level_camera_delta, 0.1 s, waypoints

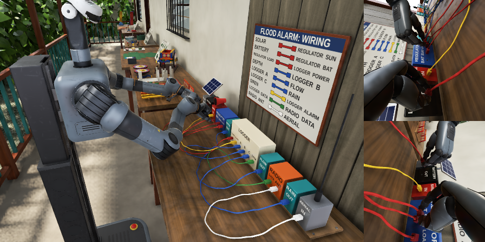R 151 593 1193, 67 74 6, 11 -18 98, 1, tips 15 35 123, 25 59 125, 6 45 64, -14 43 57. L 100 594 1377, 62 74 27, -57 19 80, 1, tips 14 -34 123, 25 -59 126, 6 -45 63, -14 -43 57. Base. Camera 1499, 0 45 89, 100 1 0

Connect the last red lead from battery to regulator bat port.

R510495532501489500499t506518494i498482493m500500500r500500500 L519494506500511500499t506480493i498520492m500500501r500500500 B500500499
